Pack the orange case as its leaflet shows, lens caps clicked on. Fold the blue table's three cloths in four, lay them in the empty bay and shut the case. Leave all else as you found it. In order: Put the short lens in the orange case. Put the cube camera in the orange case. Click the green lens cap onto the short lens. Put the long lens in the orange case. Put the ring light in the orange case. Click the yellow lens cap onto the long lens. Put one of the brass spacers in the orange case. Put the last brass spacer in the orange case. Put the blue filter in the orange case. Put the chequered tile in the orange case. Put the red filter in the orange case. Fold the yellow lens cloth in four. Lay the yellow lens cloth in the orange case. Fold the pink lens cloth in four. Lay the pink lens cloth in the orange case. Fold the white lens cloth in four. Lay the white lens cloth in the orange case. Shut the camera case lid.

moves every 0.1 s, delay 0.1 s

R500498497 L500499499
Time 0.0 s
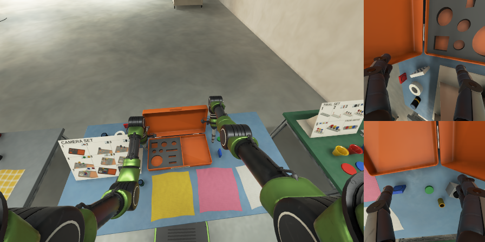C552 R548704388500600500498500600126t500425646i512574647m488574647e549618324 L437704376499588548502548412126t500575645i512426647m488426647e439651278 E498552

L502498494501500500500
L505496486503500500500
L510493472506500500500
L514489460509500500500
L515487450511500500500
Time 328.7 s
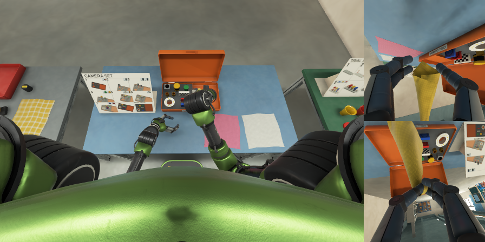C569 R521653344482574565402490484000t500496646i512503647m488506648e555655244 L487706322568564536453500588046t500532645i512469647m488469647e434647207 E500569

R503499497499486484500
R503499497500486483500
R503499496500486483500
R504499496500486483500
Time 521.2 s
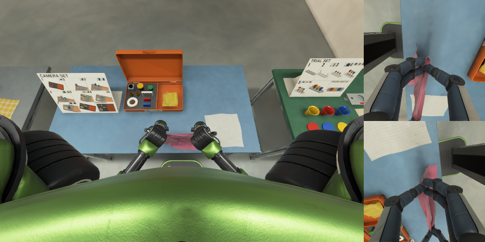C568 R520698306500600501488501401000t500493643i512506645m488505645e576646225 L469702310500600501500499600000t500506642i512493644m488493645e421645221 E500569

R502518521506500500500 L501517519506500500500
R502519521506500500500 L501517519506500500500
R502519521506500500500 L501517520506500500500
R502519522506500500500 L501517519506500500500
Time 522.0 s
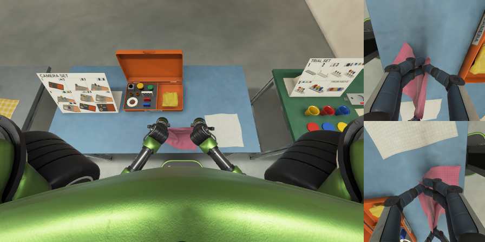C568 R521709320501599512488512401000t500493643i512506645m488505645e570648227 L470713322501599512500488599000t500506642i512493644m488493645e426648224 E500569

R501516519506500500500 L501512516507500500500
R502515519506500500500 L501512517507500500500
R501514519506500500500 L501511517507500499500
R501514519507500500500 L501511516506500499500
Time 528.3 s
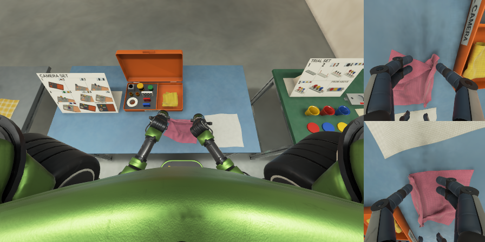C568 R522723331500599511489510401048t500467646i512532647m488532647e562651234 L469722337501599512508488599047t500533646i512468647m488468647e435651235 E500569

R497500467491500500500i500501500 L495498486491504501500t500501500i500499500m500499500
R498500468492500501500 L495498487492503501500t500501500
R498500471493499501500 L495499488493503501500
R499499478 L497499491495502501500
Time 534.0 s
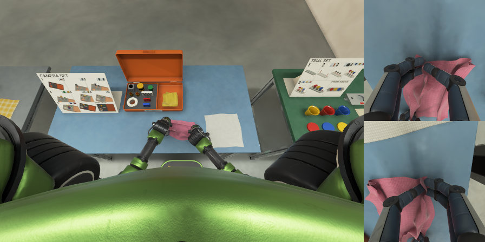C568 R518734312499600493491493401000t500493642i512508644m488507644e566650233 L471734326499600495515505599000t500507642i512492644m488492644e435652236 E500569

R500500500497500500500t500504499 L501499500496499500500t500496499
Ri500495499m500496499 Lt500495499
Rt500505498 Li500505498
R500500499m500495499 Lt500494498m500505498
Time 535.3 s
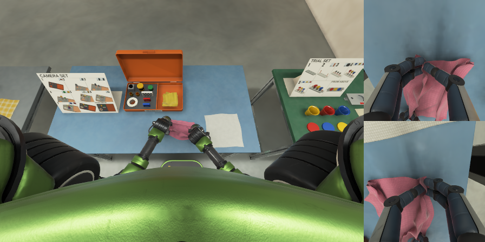C568 R518734313499600491491491401000t500493642i512507645m488506645e565651233 L471734326499600491514509599000t500506643i512492645m488492645e436652238 E500569

R501493503503500500500 L498492499503498500500
R501491503504500500500 L498491499503497500500i500507498
R501490503504500500500 L498490499504497500500
R501489503504500499500 L498489499504497500500t500493497m500506498
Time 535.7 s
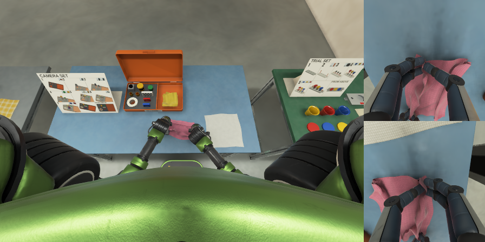C568 R519732313499600493491493401000t500493643i512507645m488506645e565650232 L471732326499600494512506599000t500506643i512492645m488493645e435652236 E500569

R501488503504500499500 L498488499504497499500
R501487503505500499500 L498487499504497499500
R501485504505500500500 L497485499504496499500i500507497
R500484504505500500500 L497484498504496500500
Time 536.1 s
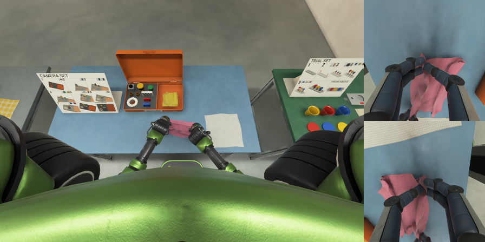C568 R519729315500600497491497400000t500493643i512507645m488506645e566650231 L470729326500600498509502600000t500507643i512493646m488493645e434651234 E500569

R500482504504500500500 L496482498504496500500
R500481504504500499500 L496481498504497500500
R499478504 L496478498503497500500
R499476504503500500500 L495476498502497500500
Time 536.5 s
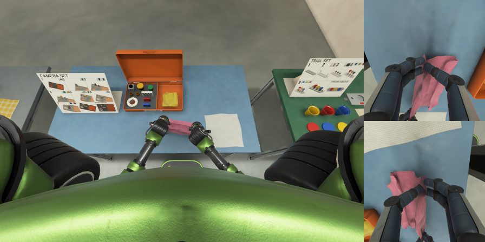C568 R519723316500600503491503400000t500493643i512507645m488506645e568649230 L469723326500600503504497600000t500507643i512493645m488493645e432650230 E500569

R497474505 L495474498501497500500
R497473504 L494472498501497500500
R496471505 L494471498
R496470505 L494470497500498500500
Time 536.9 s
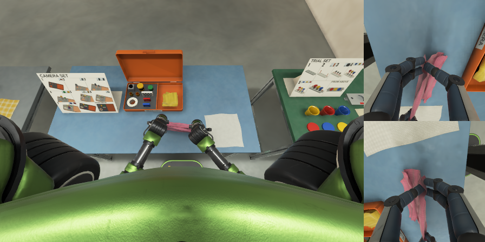C568 R519716318500600505491505401000t500493643i512507645m488506645e568649230 L468716326500600504501496600000t500507643i512493645m488493645e431650228 E500569

R496469504499500500500 L494470497499498500500
R496469503 L494469497499498500500
R496469501 L495469497499498500500
R496470500 L496470497
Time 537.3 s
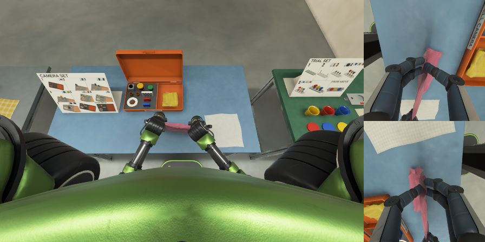C568 R517705320500600504491504400000t500493643i512507645m488506645e567650231 L466705325501600504499496600000t500507643i512493645m488493645e431649226 E500569

R497471500 L496471497
R497472499499500500500 L497472496500499500500
R498473499 L497473496
R498474498 L497474496500499500500
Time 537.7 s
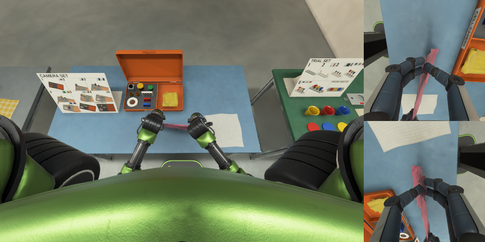C568 R516697320500600503491503400000t500493643i512507645m488506645e567650232 L464696324500600504498496600000t500507643i512493645m488493645e431649225 E500569

R498475498 L497476497
R498477498 L497477497500499500500
R498479498 L498479496
R498480498 L498479496500499500500
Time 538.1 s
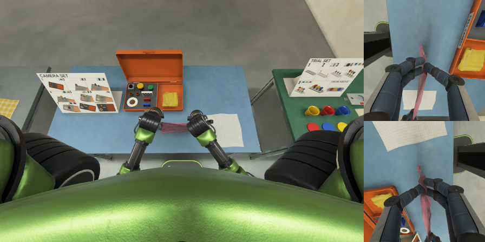C568 R516690319500600503491503400000t500493643i512507645m488506645e566650233 L464690323501600504497496600000t500507643i512493645m488493645e431649225 E500569

R499481497 L498481496
R499482497 L499482497499499500500
R499483497 L499483497
R499484497 L499485497
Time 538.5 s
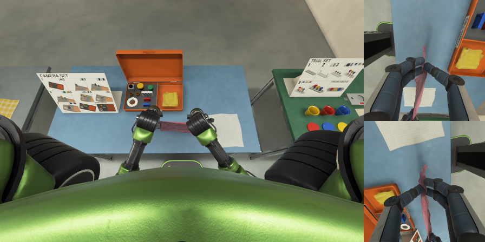C568 R515683318500600503491503400000t500493643i512507645m488506645e565651235 L463683322501600503496497600000t500507643i512493645m488493645e431649226 E500569

R499485497 L499485497500499500500
R499487497 L499487498
R499490498 L500490498
hold
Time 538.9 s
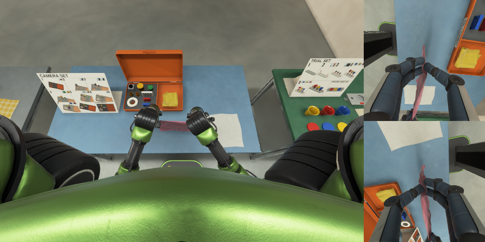C568 R515679318500600503491503400000t500493643i512507645m488506645e565651235 L463679322501600503495497600000t500507643i512493645m488493645e431649226 E500569

L500497499
hold
hold
hold
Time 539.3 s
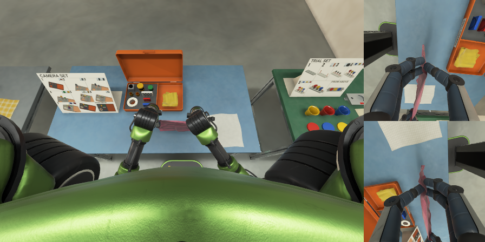C568 R514678318500600503491503400000t500493643i512507645m488506645e565651236 L463678322501600503495497600000t500507643i512493645m488493645e432649227 E500569

hold
hold
hold
hold
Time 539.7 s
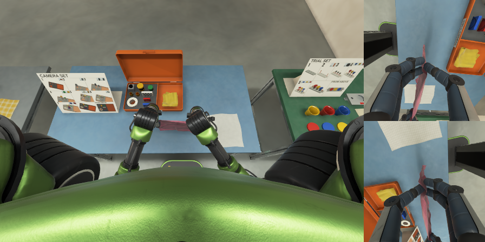C568 R514678318500600503491503400000t500493643i512507645m488506645e565651236 L463678322501600503495497600000t500507643i512493645m488493645e432649227 E500569

hold
hold
hold
hold
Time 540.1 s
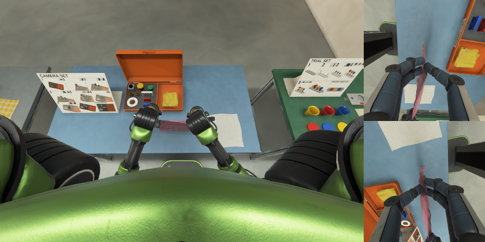C568 R514678318500600503491503400000t500493643i512507645m488506645e565651236 L463678322501600503495497600000t500507643i512493645m488493645e432649227 E500569

hold
hold
hold
hold
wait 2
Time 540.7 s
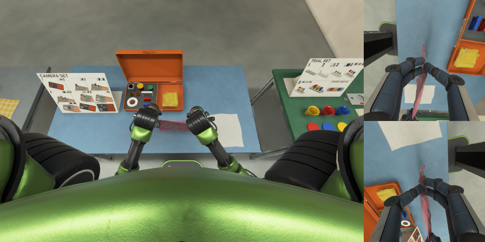C568 R514678318500600503491503400000t500493643i512507645m488506645e565651236 L463678322501600503495497600000t500507643i512493645m488493645e432649227 E500569

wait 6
R501501504502500500500 L500501504501500500500
R501502509 L501502510502500500500
R502503513503500500500 L501502514503500500500
R501502516 L501503516
R501503516503500499500 L501503516503500500500
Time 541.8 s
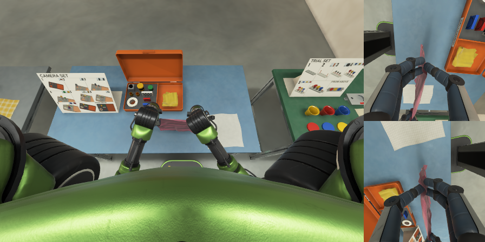C568 R515679321500600505491505401000t500493643i512507645m488506645e564651237 L463678325501600505495495600000t500507643i512493645m488493645e433650229 E500569

R501503517503500499500 L501503516503500500500
R501503516503500499500 L501503516503500500500
R502503516503500500500 L501503516503500500500
R502503516503500500500 L502503516503500500500
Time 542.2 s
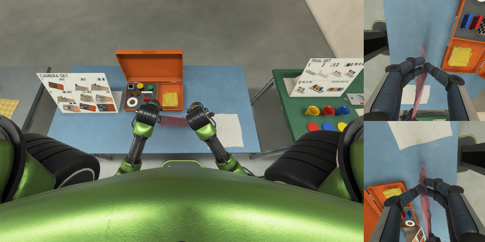C568 R515680327501600508491508401000t500493643i512507645m488506645e561652238 L463680331501600508495492600000t500507643i512493645m488493645e434651231 E500569

R501503516503500500500 L502503517503500500500
R501503516503500500500 L501503516503500500500
R501503517504500500500 L501503516503500500500
R502503517 L501503517504500499500
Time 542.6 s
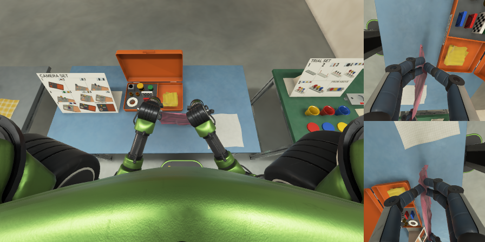C568 R516681332501599511491511401000t500493642i512507645m488506645e559652240 L464681336501599511495489599000t500507643i512493645m488493645e436651235 E500569

R501504517504500500500 L501503517
R501504518 L501504518503500500500
R502504519503500500500 L502504519503500500500
R502504520503500500500 L502504520503500500500
